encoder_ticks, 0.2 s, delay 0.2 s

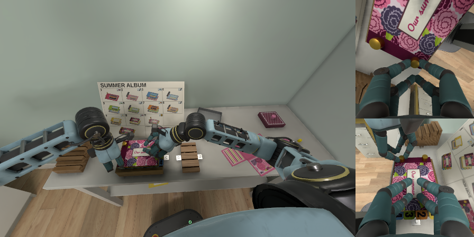R joints 25 45 -46 129 61 -56 78, 398 -8 101, 25 73 -64, 95 -32 0, 8, tips 18 -12 131, 19 12 131, -19 11 131, -19 -12 131. L joints 73 41 -81 117 -103 99 -92, 391 129 88, -2 9 -100, -97 -23 0, 11, tips 19 14 130, 19 -13 130, -19 -3 130, -19 6 130. Torso joints 668. Base. Head -20 49. Camera 124 -28 566, 62 -23 -75, -34 -94 0
2333,2561,1526,3512,2741,1411,2931,8,18,-12,131,19,12,131,-19,11,131,-19,-12,131,2883,2513,1121,3376,880,3172,997,11,19,14,130,19,-13,130,-19,-3,130,-19,6,130,668,0,0,2048,1820,2602

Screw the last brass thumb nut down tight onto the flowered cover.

2330,2557,1521,3503,2738,1414,2925,7,18,-12,131,19,12,131,-19,9,130,-19,-9,131,2894,2515,1110,3377,871,3162,840,0,17,-14,115,24,29,96,-19,35,95,-19,-32,97,667,0,0,2048,1820,2602
